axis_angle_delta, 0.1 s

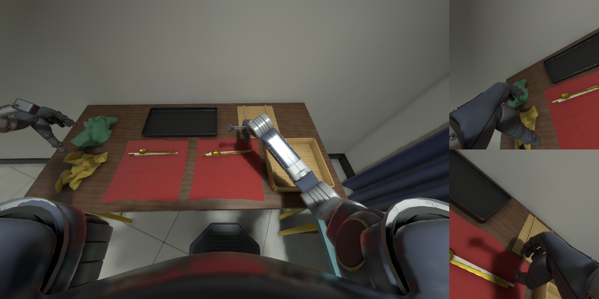R 555 -101 84, 0 0 -100, 100 2 0, 37, tips 15 21 124, 21 73 126, 4 73 125, -13 73 122, -28 75 110. L 398 509 295, 0 0 -100, -96 -27 1, 92, tips 15 5 125, 21 -101 126, 4 -103 125, -12 -102 122, -28 -102 104. Base. Head 0 57. Camera 103 2 674, 54 0 -84, 0 -100 0

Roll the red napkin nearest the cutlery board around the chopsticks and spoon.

right position: 0.0 0.0 0.0; gripper: 3.6; thumb: 0.0 0.0 0.0; index: 0.0 -0.1 0.0; middle: 0.0 0.0 0.0; ring: 0.0 0.0 0.0; little: 0.0 -0.1 0.0
left position: 1.5 -3.7 -1.6; rotation: -0.23 -0.26 -0.94 1.6; gripper: 8.2; thumb: 0.0 -0.5 0.1; index: 0.0 0.4 0.1; middle: 0.0 0.4 0.0; ring: 0.0 0.3 0.0; little: 0.0 0.2 0.1
base: 0.0 0.0 0.0
